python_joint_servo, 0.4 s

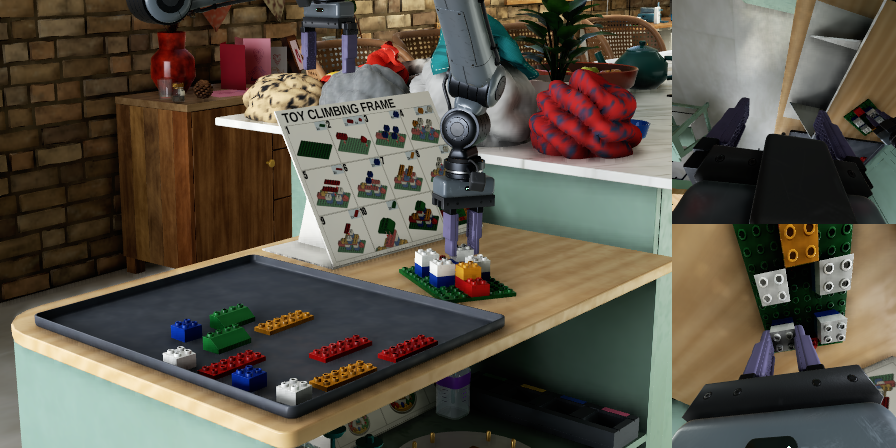R joints 44 28 -93 48 -45 -13 45, 435 -293 50, -1 0 -100, -87 48 1, 30. L joints 23 -6 -13 82 1 -105 13, 546 118 326, 0 0 -100, 0 -100 0, 94. Torso joints 683. Base. Camera -1076 -1389 540, 72 66 -24, 68 -74 0
right.servo_j([0.768, 0.492, -1.616, 0.846, -0.778, -0.227, 0.780])
right.gripper.move(0.030)
left.servo_j([0.405, -0.097, -0.235, 1.425, 0.020, -1.841, 0.235])
left.gripper.move(0.094)
torso.move(0.683)
base.move(0.000, 0.000, 0.000)

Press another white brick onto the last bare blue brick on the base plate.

right.servo_j([0.752, 0.464, -1.620, 0.793, -0.756, -0.211, 0.763])
right.gripper.move(0.021)
left.servo_j([0.404, -0.096, -0.234, 1.428, 0.019, -1.843, 0.234])
